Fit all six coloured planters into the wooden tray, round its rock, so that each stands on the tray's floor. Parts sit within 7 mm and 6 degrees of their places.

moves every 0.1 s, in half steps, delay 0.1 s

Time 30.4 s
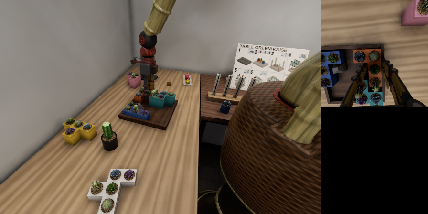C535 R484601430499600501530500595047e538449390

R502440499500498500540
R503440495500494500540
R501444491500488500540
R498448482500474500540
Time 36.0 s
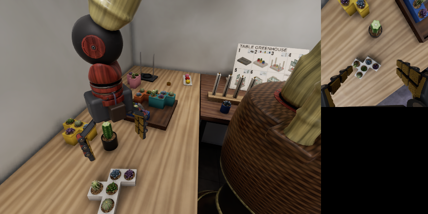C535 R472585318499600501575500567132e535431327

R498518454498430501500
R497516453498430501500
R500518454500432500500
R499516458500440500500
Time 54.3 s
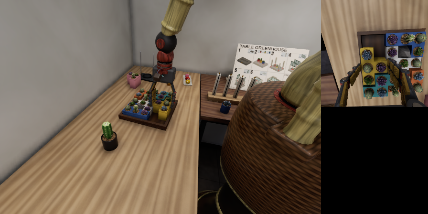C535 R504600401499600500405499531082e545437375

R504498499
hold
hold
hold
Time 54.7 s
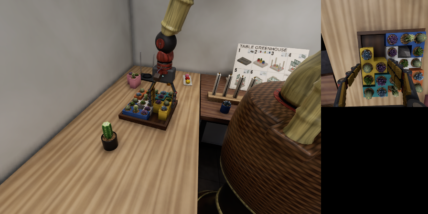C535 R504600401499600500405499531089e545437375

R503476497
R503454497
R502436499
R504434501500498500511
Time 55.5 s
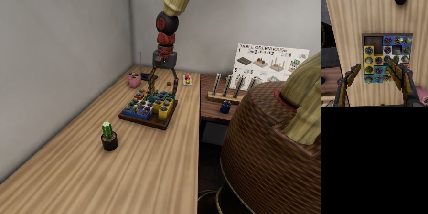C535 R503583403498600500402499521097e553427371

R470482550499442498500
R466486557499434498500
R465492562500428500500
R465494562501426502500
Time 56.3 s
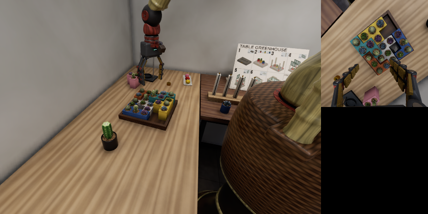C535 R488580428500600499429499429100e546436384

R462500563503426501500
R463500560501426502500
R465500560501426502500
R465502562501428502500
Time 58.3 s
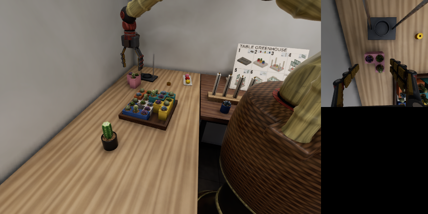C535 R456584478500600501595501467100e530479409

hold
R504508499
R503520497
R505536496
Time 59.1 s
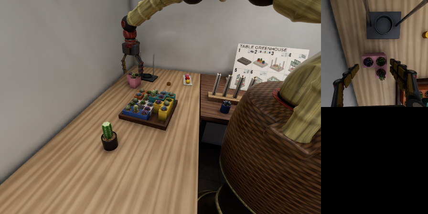C535 R456595478500600501595501467100e529486410

R505518496
hold
R505498496
hold
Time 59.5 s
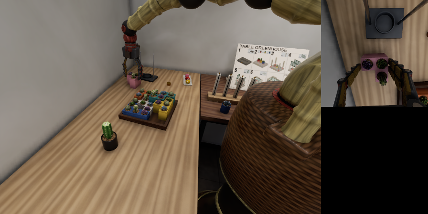C535 R456599478500600501595501467082e528489411

hold
R506482494500506500500
R510468484500514500500
R517448467503528501500
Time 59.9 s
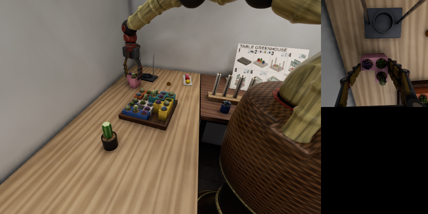C535 R457598477500600500593500463082e529486410

R526436451502542499500
R533430434500556500500
R535432428497566499500
R537438425497572499500
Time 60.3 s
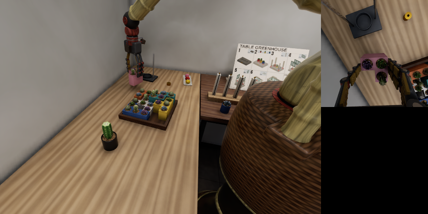C535 R462586465499600502572502431082e533464402

R536444423497574497500
R536452423497574499500
R536458423497572499500
R538464422497572499500
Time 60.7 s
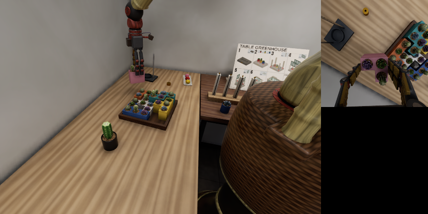C535 R469577451499600501533501406082e537451395

R538468422497572499500
R538474422497574499500
R537478421497574499500
R538482422497572499500
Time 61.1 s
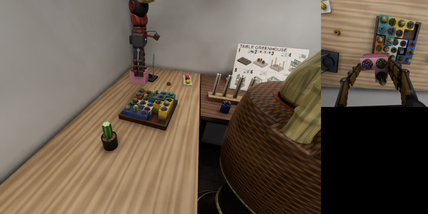C535 R477572433500600501474500403082e543436384

R538484422497572499500
R538486422498574501500
R538486422500574500500
R538488422497572499500
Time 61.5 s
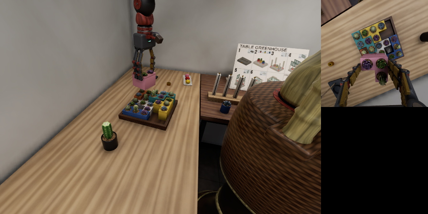C535 R484571417499600500429500430082e549428374

R538492422497572499500
R536496423498574501500
R538500422500574500500
R536502423500572500500
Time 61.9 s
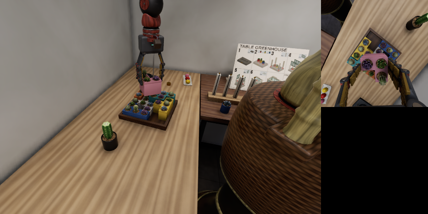C535 R492571401499600500403499476082e553423366

R537508425498570501500
R533516433498562501500
R530522444498552501500
R520524464500536500500
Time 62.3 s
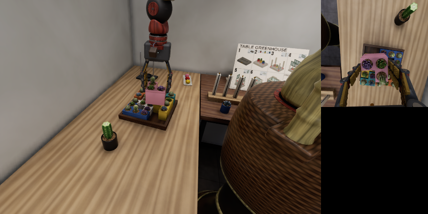C535 R498575387499600500402499520082e555421360

R510520480500522500500
R507512489
hold
hold
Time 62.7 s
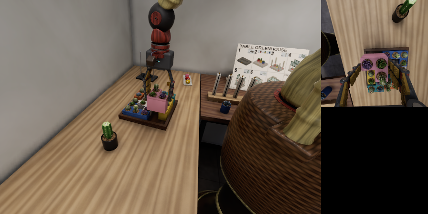C535 R499579384499600500405499530082e554423360

hold
R503498501499500503500
R503506503
R505514503498500501500
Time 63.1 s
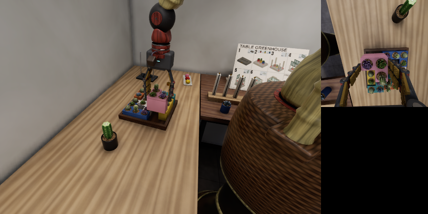C535 R499579384498600500405499530082e554423360

R504522501
R504526499
R503530497
R503530497
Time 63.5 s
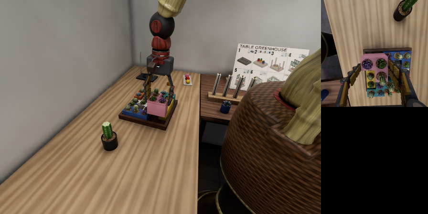C535 R499586385499600499405499530082e550427362

R504530499
R502530499
R504530499
R502526499
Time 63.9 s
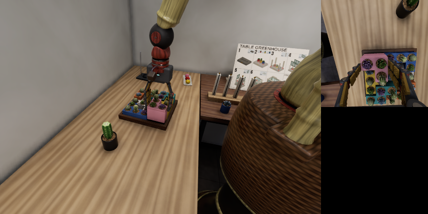C535 R499594385499600499405499530082e545432364

R504518499
R502508499
R504502499
R504500499
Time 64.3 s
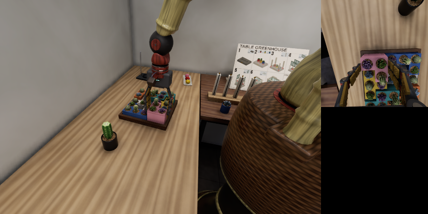C535 R499597385499600499405499530082e543435365

hold
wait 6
R502494499
hold
hold
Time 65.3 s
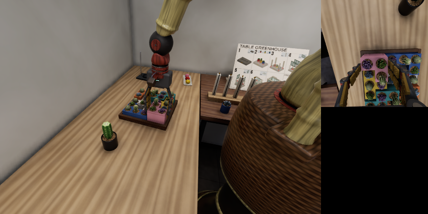C535 R499598384499600499405499530082e543435365

hold
hold
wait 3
R504496499500500500510
R504496499500500500507
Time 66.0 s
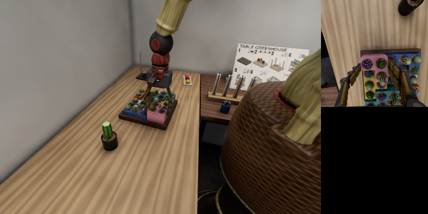C535 R499597385499600499405499530082e543435365

hold
hold
hold
hold
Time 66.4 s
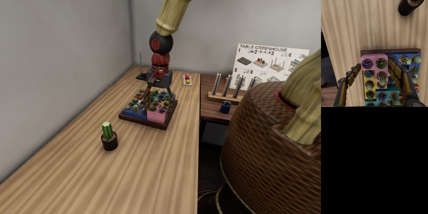C535 R499597384499600499405499530089e543435365

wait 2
R502492499
R502482499
R502456499
R504428499
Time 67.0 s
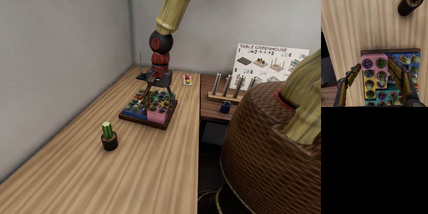C535 R499595385499600499405499530089e545432364

R502404499
R504396499
R500402500
R502416499
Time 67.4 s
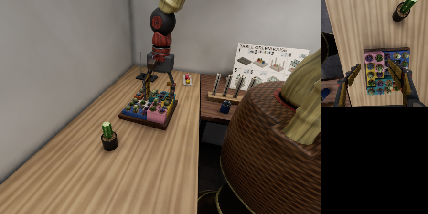C535 R500579384498600499405499530089e554423360

R502442499
R502466499
R502486499
hold
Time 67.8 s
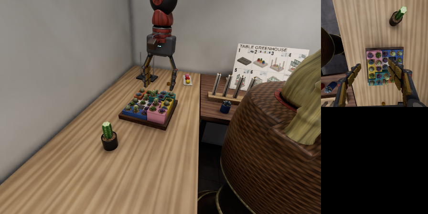C535 R500566384499600499405499530089e561416357

hold
R504496499
hold
hold
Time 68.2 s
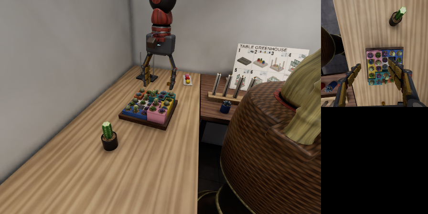C535 R499566385499600499405499530089e561416357

hold
hold
hold
hold
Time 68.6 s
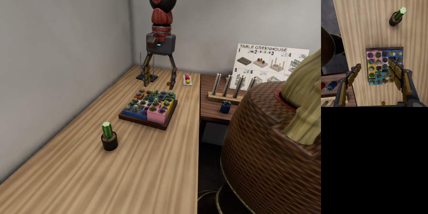C535 R499566385499600499405499530089e561416357

hold
hold
hold
hold
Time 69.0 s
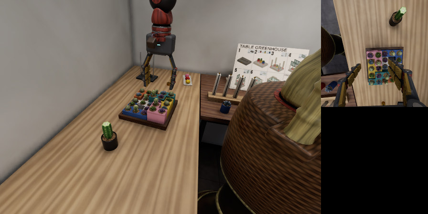C535 R499566385499600499405499530089e561416357

done
